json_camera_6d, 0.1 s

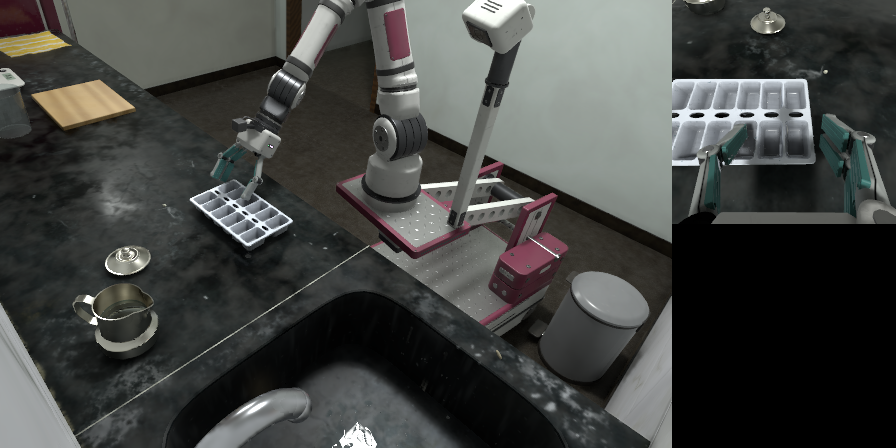R -236 -90 1057, -51 85 11, -71 -49 51, 90. Camera 659, 7 -77 -63
{"arm": {"position": [-0.236, -0.090, 1.057], "rotation": [-0.487, -0.182, -0.854, -0.708, -0.490, 0.508], "gripper": 0.090}}

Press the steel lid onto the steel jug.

{"arm": {"position": [-0.246, -0.104, 1.027], "rotation": [-0.494, -0.179, -0.851, -0.705, -0.490, 0.512], "gripper": 0.090}}
